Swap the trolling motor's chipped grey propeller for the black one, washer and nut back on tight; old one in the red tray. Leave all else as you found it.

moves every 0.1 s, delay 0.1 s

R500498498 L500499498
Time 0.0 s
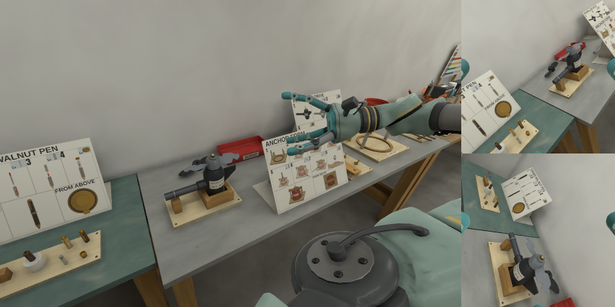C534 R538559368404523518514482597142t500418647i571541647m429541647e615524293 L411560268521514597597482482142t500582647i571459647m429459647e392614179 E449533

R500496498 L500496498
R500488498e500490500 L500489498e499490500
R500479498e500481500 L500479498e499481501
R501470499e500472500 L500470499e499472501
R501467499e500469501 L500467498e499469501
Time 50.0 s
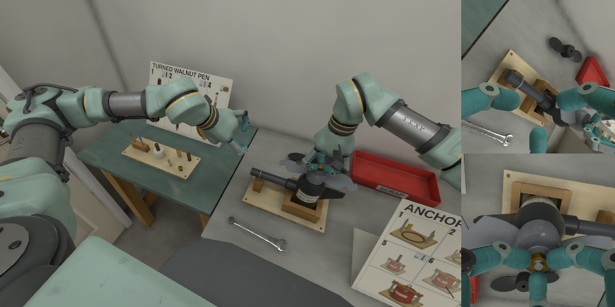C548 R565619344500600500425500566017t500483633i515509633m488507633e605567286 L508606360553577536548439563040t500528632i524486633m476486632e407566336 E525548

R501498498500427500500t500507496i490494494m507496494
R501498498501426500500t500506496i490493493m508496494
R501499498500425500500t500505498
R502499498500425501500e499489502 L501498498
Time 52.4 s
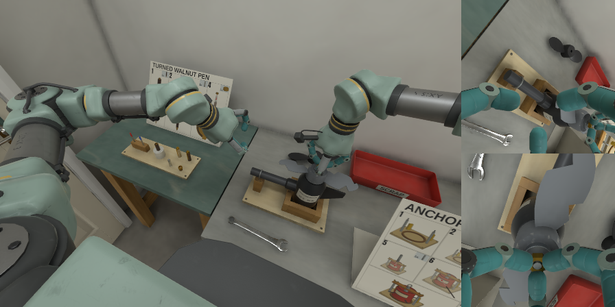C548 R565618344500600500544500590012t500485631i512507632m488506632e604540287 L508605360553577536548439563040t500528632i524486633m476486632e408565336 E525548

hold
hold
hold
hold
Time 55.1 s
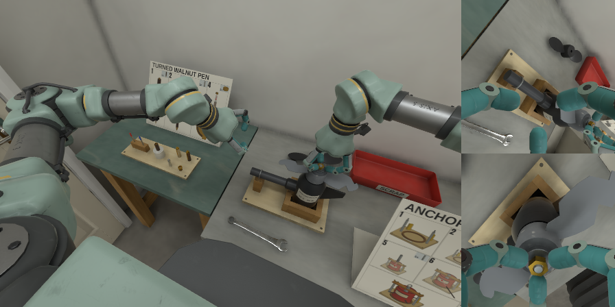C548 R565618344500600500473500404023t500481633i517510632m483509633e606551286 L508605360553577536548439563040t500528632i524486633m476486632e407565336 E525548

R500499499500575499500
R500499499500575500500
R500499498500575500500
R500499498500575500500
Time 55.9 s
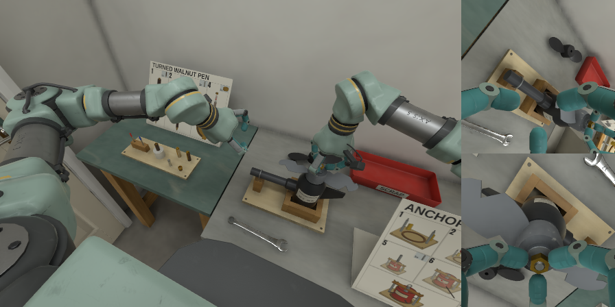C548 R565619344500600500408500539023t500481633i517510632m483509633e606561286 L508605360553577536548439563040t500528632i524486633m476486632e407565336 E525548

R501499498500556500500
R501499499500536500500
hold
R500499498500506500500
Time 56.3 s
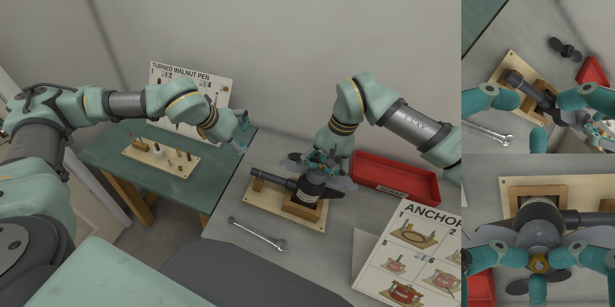C548 R565619344500600500446500584023t500481633i517510632m483509633e605566286 L508605360553577536548439563040t500528632i524486633m476486632e407565336 E525548

hold
hold
hold
R501498499500499500500t500505500i496497500m505498500
R501498499500497500500
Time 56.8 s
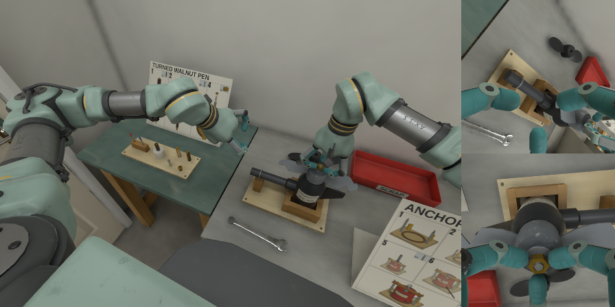C548 R565619344500600500448500585023t500481633i517510632m483509633e605566286 L508605360553577536548439563040t500528632i524486633m476486632e407565336 E525548

R501498499500490500500t500505500i496497500m505498500
R500499498500482500500t500502500i500500499m505497500
R501499498501467500500t500499500i501500500m504497500
R501499498500453500500t500501499i499499499m501499499
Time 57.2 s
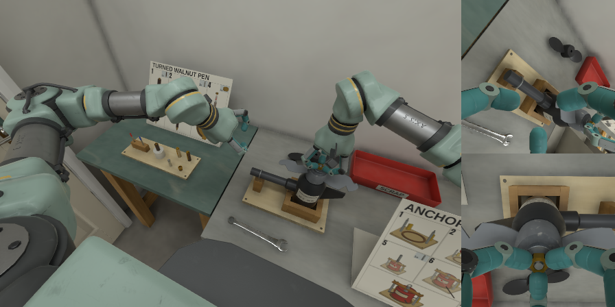C548 R565619344500600500438500578014t500485633i514509633m488507633e605565286 L508605360553577536548439563040t500528632i524486633m476486632e407565336 E525548

R500499498500439500500t500503498i495497498m503498497
R500499498500431500500t500506497i492495496m506498495
R500499498500426501500t500506497i492494495m507497495
R501498498500425501500t500506496i492494494m508497494
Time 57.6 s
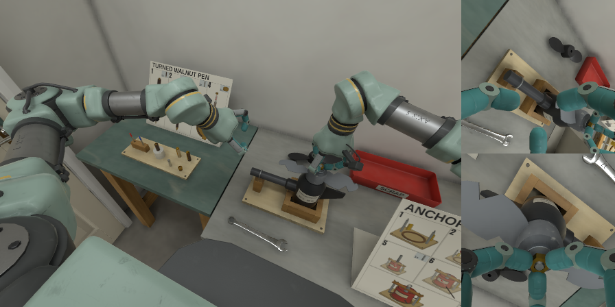C548 R565619344500600500403500523013t500486633i514509633m488506633e606561286 L508605360553577536548439563040t500528632i524486633m476486632e407565336 E525548

R501499498500424500500i491494494m509496494
R501499498500425500500m510495493
R501498498500425500500i490494494
R502498498500425500500e498490502
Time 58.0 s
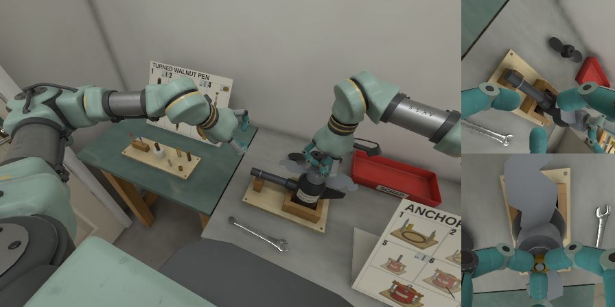C548 R565619344500600500419500441012t500487632i514508632m489507633e606555286 L508605360553577536548439563040t500528632i524486633m476486632e408565336 E525548

R502498498500424500500
R502499498501424500500
R502499499500424500500
R502499499500425501500
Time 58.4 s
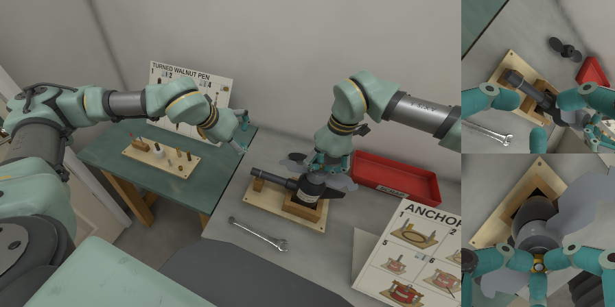C548 R565618344500600500492500400012t500486632i513507632m488507633e606551286 L508605360553577536548439563040t500528632i524486633m476486632e408565336 E525548

R503499499500425500500
R503499499500425500500
R503499500501424500500
R502499500500424500500
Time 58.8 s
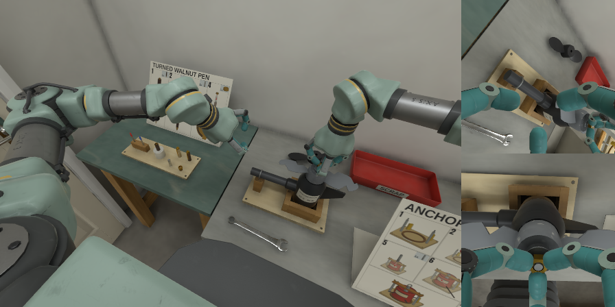C548 R565618344500600500561500421012t500486632i513507632m488506633e605547287 L508605360553577536548439563040t500528632i524486633m476486632e408565336 E525548

R502499500500424501500
R502499500500425500500
R502499500500425500500
R501499500501425500500
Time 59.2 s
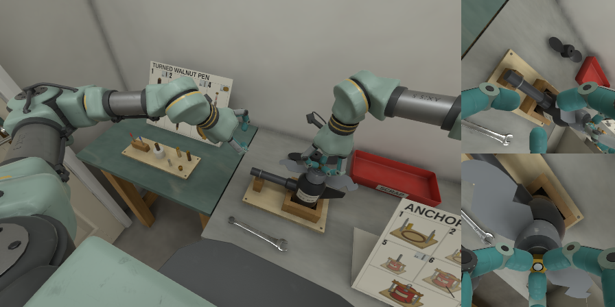C548 R565618344500600499600500505012t500486632i513506632m488506633e604543287 L508605360553577536548439563040t500528632i524486633m476486632e408565336 E525548

R501499500501424500500t500506497i492497494m511496492
R501499500500426501500
R501499500500433500500
R501499500500444500500
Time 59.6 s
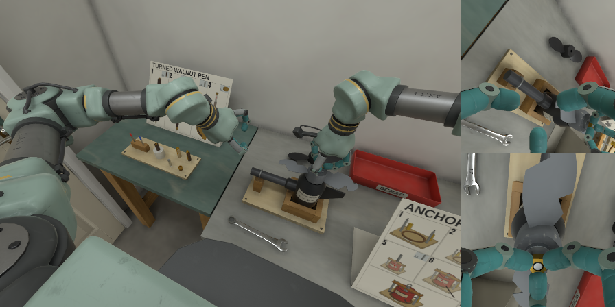C548 R565618344500600500570500572012t500486632i513507632m489506632e603540287 L508605360553577536548439563040t500528632i524486633m476486632e408565336 E525548

R501498500501463500500
hold
hold
R501499499500499500500
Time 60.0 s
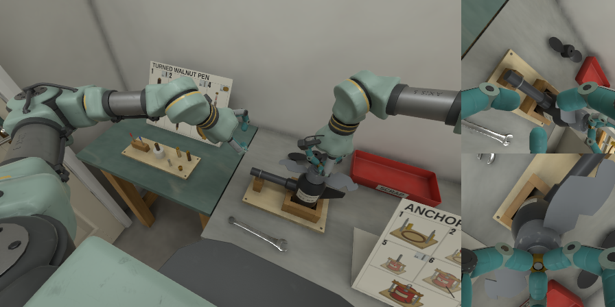C548 R565618344500600500525500597012t500486632i513507632m489506632e603539287 L508605360553577536548439563040t500528632i524486633m476486632e407565336 E525548

hold
hold
hold
R500499499500508500500t500503499i495498498m505498497
R500499499500517500500t500499500i499500500m501500500
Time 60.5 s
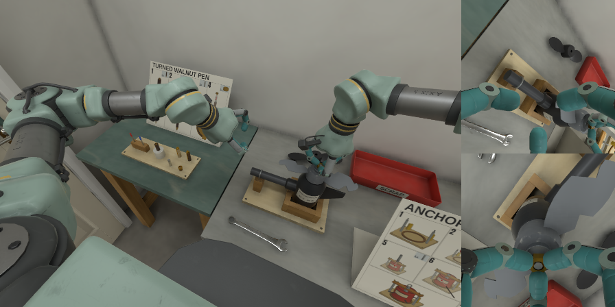C548 R565618344500600500525500597012t500486632i513507632m489506632e603539287 L508605360553577536548439563040t500528632i524486633m476486632e407565336 E525548

R500499499500533500500t500498500i501501500m499501500e500507501
R500499499500548500500t500497500i502502500m497501500
R501499499500561500500t500497500i503502500m497502500
R500499499500569500500i503502500m497501500
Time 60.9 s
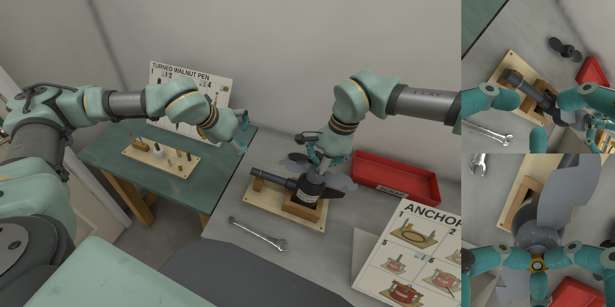C548 R565618344500600500552501585016t500483632i515507632m488508632e603540287 L508605360553577536548439563040t500528632i524486633m476486632e407565336 E525548

R501499498500573499500t500498500i502501500
R500499498500575499500t500499499
R500499498501575499500m498501500
R500499498501575500500e502513500
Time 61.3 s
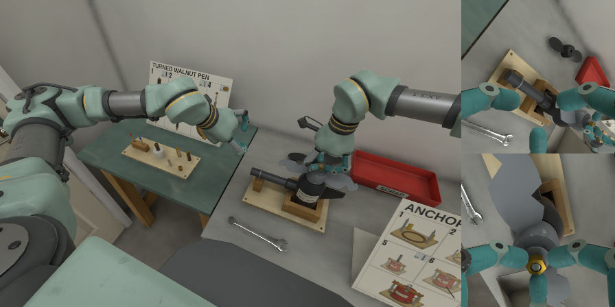C548 R565618344500600499597500522021t500480632i517509632m485509632e604542287 L508605360553577536548439563040t500528632i524486633m476486632e407565336 E525548

R500499498501575500500t500500501i500501500m498501500
R500499498500575500500
R501499498500575500500
R501498498500575500500
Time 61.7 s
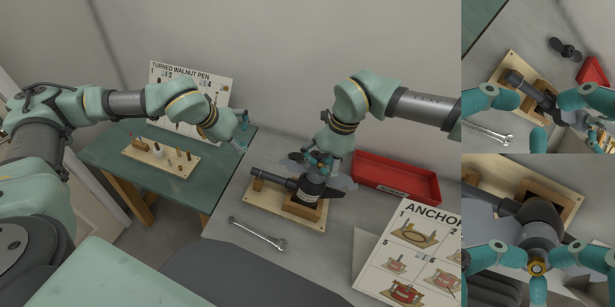C548 R565618344500600500581500442023t500480633i517509633m483510632e605545287 L508605360553577535548439563040t500528632i524486633m476486632e407565336 E525548

R500499498500575500500
R500499498500575500500
R500499499500575500500e500517501
R501499498500575500500
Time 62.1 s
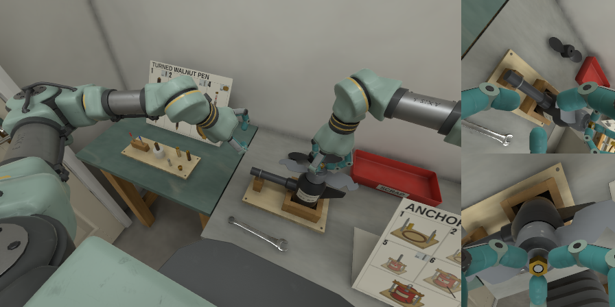C548 R565618344500600500520500402023t500480633i517510633m483510632e605548286 L508605360553577536548439563040t500528632i524486633m476486632e407565336 E525548

R501499498500575500500
R501500498500575500500
R500500498500574500500
R500499499500574499500
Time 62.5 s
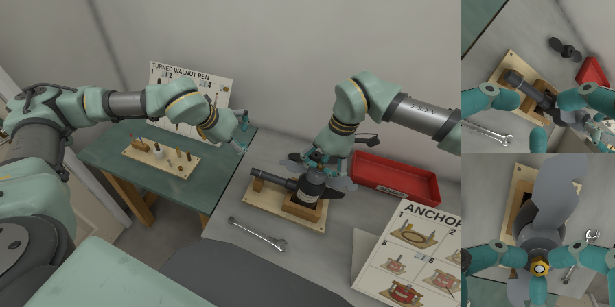C548 R565619344500600500432500427023t500480633i517510633m483510632e606554286 L508605360553577536548439563040t500528632i524486633m476486632e407565336 E525548

R500498499500575500500
R500499498500575500500
R500499498500575500500
R501499498500573500500
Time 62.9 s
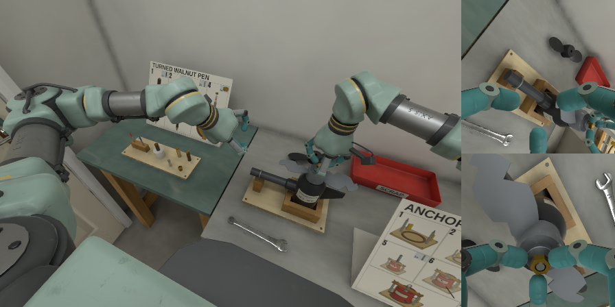C548 R565619344500600500400500492023t500480633i517510633m483510632e606559286 L508605360553577536548439563040t500528632i524486633m476486632e407565336 E525548

R500499498500566500500
R500499498500555500500
R500499498500536500500
hold
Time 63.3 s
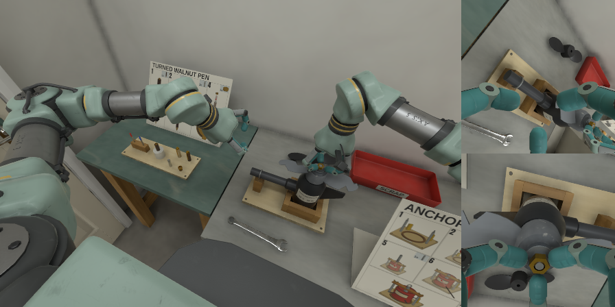C548 R565619344500600500430500572024t500480633i517510633m483510632e605564286 L508605360553577536548439563040t500528632i524486633m476486632e407565336 E525548

hold
R501499498500501500500
hold
hold
hold
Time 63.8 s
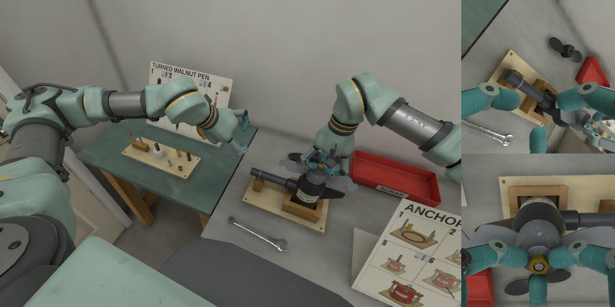C548 R565619344500600500443500582024t500480633i517510633m483510632e605565286 L508605360553577536548439563040t500528632i524486633m476486632e407565336 E525548

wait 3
R501498498500499500500t500505500i496498500m504498500
R501498498500497500500
R501499498500491500500t500505500i496498500m504498500
R501499498501482500500t500504500i500500499m504497500
R501499498501467500500t500504500i501500500m504497500e499496502
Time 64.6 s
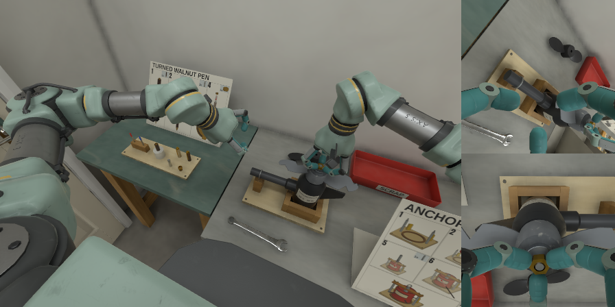C548 R565619344500600500440500580016t500485633i515509633m486508632e605564286 L508605360553577536548439563040t500528632i524486633m476486632e407565336 E525548

R501498498500453500500t500499500m502499500
R500498498500440500500t500501498i495497498m503499498
R500499498500432500500t500503496i492495495m505498495
R500499498500427500500t500505496i491494494m507496494
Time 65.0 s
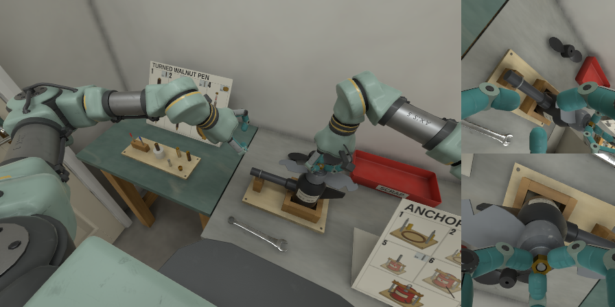C548 R566619344500600500411500546015t500485633i516510633m488507633e606562286 L508605360553577536548439563040t500528632i524486633m476486632e407565336 E525548

R500498498500425500500t500505497i491494494m508496494
R501498498500425500500t500505497m509496494
R501498498500425501500
R501498498500425501500
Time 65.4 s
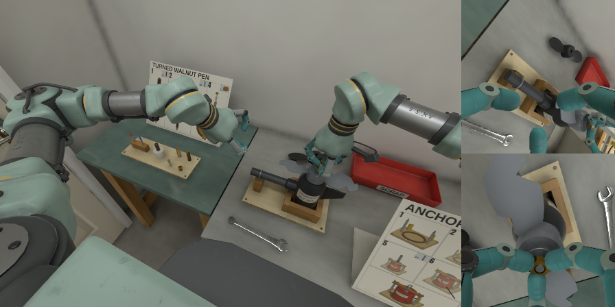C548 R566619344500600500406500465013t500487631i513508632m487506632e606556286 L508605360553577536548439563040t500528632i524486633m476486632e407565335 E525548

R501497497500425500500
R502497497500425500500
R502497497500425500500
R502498498500425501500e497492502
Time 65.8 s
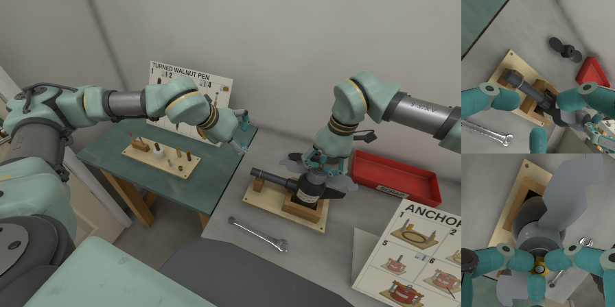C549 R565619344500600500465500406012t500487632i513508632m487505632e606551286 L508605360553577536548439563040t500528632i524486633m476486632e408565335 E525548

R502498498500425501500
R503498498501425501500
R503498498501425500500
R503498498501425500500
